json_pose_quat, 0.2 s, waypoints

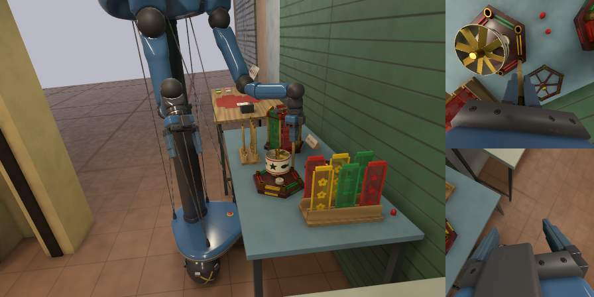R 424 -427 1097, 44 -27 -85, -18 -96 22, 94. L 561 109 966, 0 -1 -100, 3 100 -1, 13. Base. Camera 1017 -905 1447, -60 68 -42, 77 63 -9
{"right": {"position": [0.424, -0.427, 1.097], "rotation": [0.127, 0.961, -0.061, 0.239], "gripper": 0.094}, "left": {"position": [0.561, 0.109, 0.966], "rotation": [0.001, -0.016, -1.000, 0.003], "gripper": 0.013}, "base": [0.000, 0.000, 0.000]}

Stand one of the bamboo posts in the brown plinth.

{"right": {"position": [0.424, -0.426, 1.097]}, "left": {"position": [0.558, 0.110, 0.963], "gripper": 0.000}}
